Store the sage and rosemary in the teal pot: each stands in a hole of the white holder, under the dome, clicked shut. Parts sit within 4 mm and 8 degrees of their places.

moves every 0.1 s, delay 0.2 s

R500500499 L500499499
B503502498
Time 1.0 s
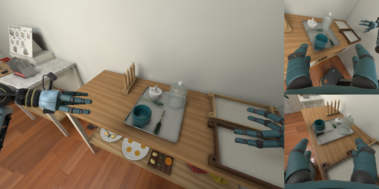C541 R593584304445549568576496565112t519434631i519566631m481566631r481434631e607604208 L448578327584545531550458424112t519566631i519434631m481434631r481566631e394600250

B511509492
B522517484
B532525476
B541531470
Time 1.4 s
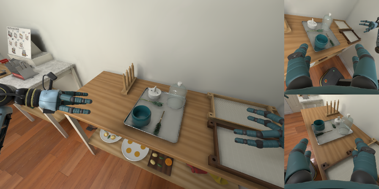C540 R593584304444548568576496565112t519434631i519566631m481566631r481434631e606604210 L448578327584545531550459424112t519566631i519434631m481434631r481566631e393600252

B547535466
B550537464
R501500500 B550538464
B548536465
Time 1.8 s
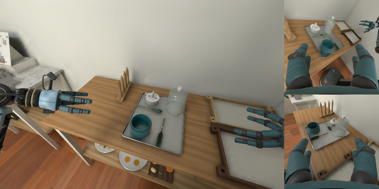C541 R593584304445549568576496565112t519434631i519566631m481566631r481434631e609604206 L448578327584545531550458424112t519566631i519434631m481434631r481566631e396600246

B543532469
B535527474
B526520481
L502498495 B515511489
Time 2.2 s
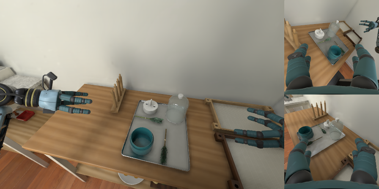C541 R594584303445549567576496565112t519434631i519566631m481566631r481434631e608603206 L448579326584545531550458424112t519566631i519434631m481434631r481566631e395600249

hold
hold
hold
hold
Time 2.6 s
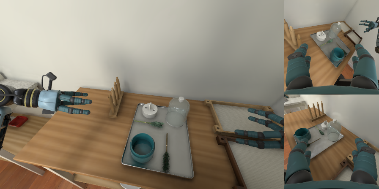C541 R594584303445549568576496565112t519434631i519566631m481566631r481434631e607604207 L448578326584545531550458424112t519566631i519434631m481434631r481566631e394600249

hold
hold
hold
hold
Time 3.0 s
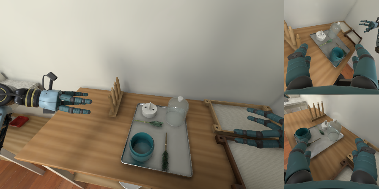C541 R593584304445549567576496565112t519434631i519566631m481566631r481434631e607603208 L448578327584545531550458424112t519566631i519434631m481434631r481566631e394600250

hold
hold
hold
L507504504t500497500i500504500m500504500r500496500
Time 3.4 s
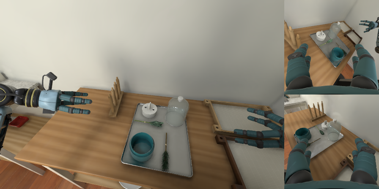C541 R593584304445549568576496565112t519434631i519566631m481566631r481434631e607604208 L448578327584545531550458424112t519566631i519434631m481434631r481566631e394600250

L517508509500499501500t500488500i500512500m500512500r500488500
L529514517500498502500t500488500i500512500m500512500r500488500
L538519523500497504500t500489500i500511500m500511500r500489500
L545524529499496505500t500489500i500511500m500511500r500489500
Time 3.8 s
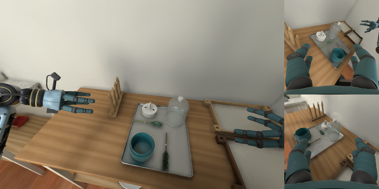C541 R593584304445549568576496565112t519434631i519566631m481566631r481434631e607604208 L454581330583546531551459425094t519554631i519445631m481445631r481555631e394600252

L550528532498495507500t500489500i500511500m500511500r500489500
L552530534496494509500t500489500i500511500m500511500r500489500e508492539
L552531535495492511500t500489500i500511500m500511500r500489500e516495546
L552532536494490514500t500489500i500511500m500511500r500489500e525498550
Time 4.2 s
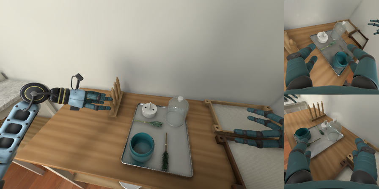C541 R593584304445549568576496565112t519434631i519566631m481566631r481434631e607604208 L467589339579552533557460428071t519543631i519456631m481456631r481544631e395597261

L552532537494489516500t500495500i500510500m500510500r500490500e535499553
L552531537494488518500t500495500i500505500m500505500r500495500e544499555
L553530538494487519500t500499500i500501500m500501500r500499500e553498554
L553529538495486520500t500490498i500513497m500513497r500487497
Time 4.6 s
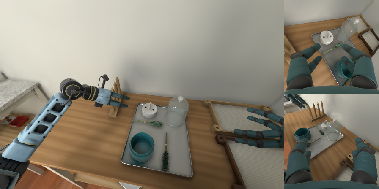C541 R593584304445549568576496565112t519434631i519566631m481566631r481434631e607604208 L483599351566566536570465437051t519533631i519466632m481466632r481533632e404597277

L554527538496486521500t500499499i500502499m500502499r500498499
L555526538498486521500t500501500
L555525537500487521500i500496501m500496501r500504501
L552524534501488519500
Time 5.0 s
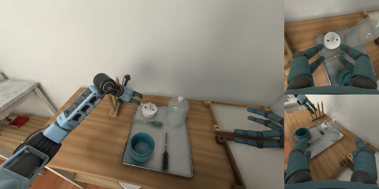C541 R593584304445549568576496565112t519434631i519566631m481566631r481434631e607604208 L499609363545580540584478450043t519530631i519471630m481471630r481529630e424595292

L546522530502490517500
L536520523503492513500
L525517516503495510500e537482511
L514511509e521487506
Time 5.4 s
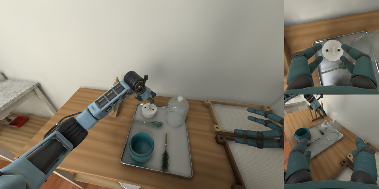C541 R593584303445549568576496565112t519434631i519566631m481566631r481434631e606604207 L513617373524586544591495460047t519531631i519469631m481469631r481531631e444588300

hold
L501501501501499501500
L500500500
hold
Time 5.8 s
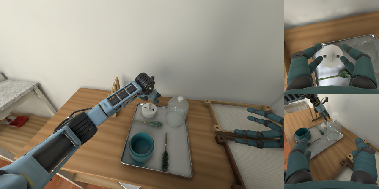C541 R593584303445549568576496565112t519434631i519566631m481566631r481434631e606604207 L517620376519587546593500462047t519531631i519469631m481469631r481531631e449585302

hold
L499509499
L499519499
L498525499
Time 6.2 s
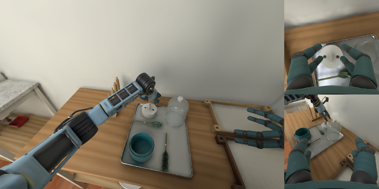C541 R593584303445549568576496565112t519434631i519566631m481566631r481434631e606604207 L517621376518587546593500462047t519531631i519469631m481469631r481531631e449585302

L498525500
L498518499
L499510499
hold
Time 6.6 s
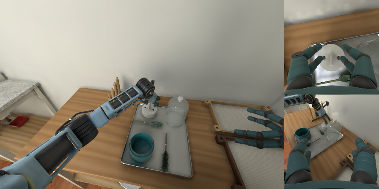C541 R593584303445549568576496565112t519434631i519566631m481566631r481434631e606604207 L517628376518587546593500462047t519531631i519469631m481469631r481531631e449588300

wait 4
L498499499
L498498498
hold
hold
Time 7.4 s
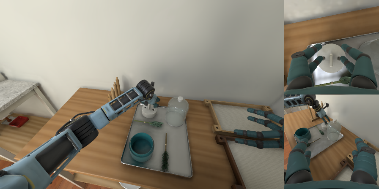C541 R593584303445549568576496565112t519434631i519566631m481566631r481434631e606604207 L517629376518587546593500462047t519531631i519469631m481469631r481531631e449588300

hold
Lm500507500r500493500
Lm500514501r500486501
Lm500523494r500477494
Lm500523493r500477493
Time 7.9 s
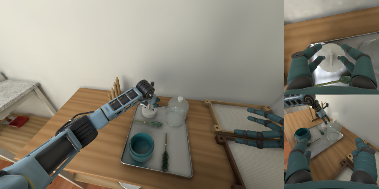C541 R593584303445549568576496565112t519434631i519566631m481566631r481434631e606604207 L517629376518587546593500462047t519531631i519469631m481472631r481528631e449588300

Lm500522491r500478491
Lm500520489r500480489
Lm500520488r500480488
hold
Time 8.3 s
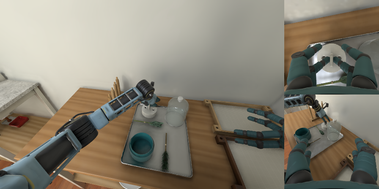C541 R593584303445549568576496565112t519434631i519566631m481566631r481434631e606604207 L517629376518587546593500462047t519531631i519469631m481491627r481509627e449588300

hold
L498488497500500499500
L496477493
L493466480501499498500
L490461465
L488460449502497500500
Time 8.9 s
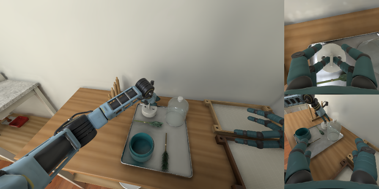C541 R593584303445549567576496565112t519434631i519566631m481566631r481434631e606604207 L516622373519586547593499463047t519531631i519469631m481491627r481509627e447588300

L488461439501496501500
L489465432500494503500e476493502
L491469429499493505500e479481508
L491473427498492506500e483470513
